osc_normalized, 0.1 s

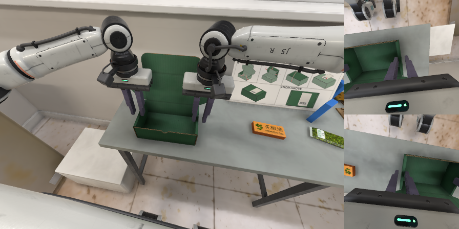R 464 -13 82, 1 0 -100, -5 100 0, 24. L 451 210 81, -1 0 -100, -7 100 0, 24. Base. Head 12 50. Camera 145 16 464, 63 13 -76, 21 -98 0

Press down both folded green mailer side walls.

[0.000, -0.006, -0.018, 0.000, 0.000, 0.000, 0.63, -0.001, 0.004, -0.020, 0.000, 0.000, 0.000, 0.63, 0.000, 0.000, 0.000, 0.000, 0.000]
